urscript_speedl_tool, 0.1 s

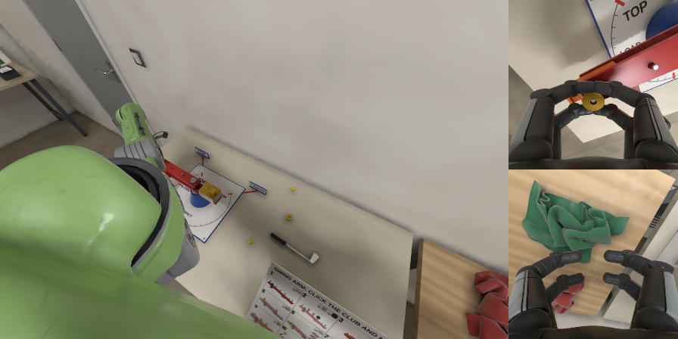R 654 652 -235, 0 100 0, -98 0 21, 28, tips 18 -22 130, 18 22 130, -18 22 130, -18 -22 130. L -461 684 584, 0 100 0, 48 0 -88, 0, tips 19 5 129, 18 -5 129, -18 -5 130, -18 5 130. Base. Camera 848, 0 79 61, 100 0 0

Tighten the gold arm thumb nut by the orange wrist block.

speedl(in_tool([0.000, 0.000, 0.000, 0.00, 0.00, 0.00]), a=5) # right
rq_move(198) # right
set_thumb([0.000, 0.000, 0.000]) # right
set_index([0.000, 0.000, 0.000]) # right
set_middle([0.000, 0.000, 0.000]) # right
set_ring([0.000, 0.000, 0.000]) # right
speedl(in_tool([0.000, 0.000, 0.000, 0.03, -0.04, 2.00]), a=5) # left
rq_move(255) # left
set_thumb([0.000, 0.000, 0.000]) # left
set_index([0.000, 0.000, 0.000]) # left
set_middle([0.000, 0.000, 0.000]) # left
set_ring([0.000, 0.000, 0.000]) # left
set_base([0.000, 0.000, 0.00])
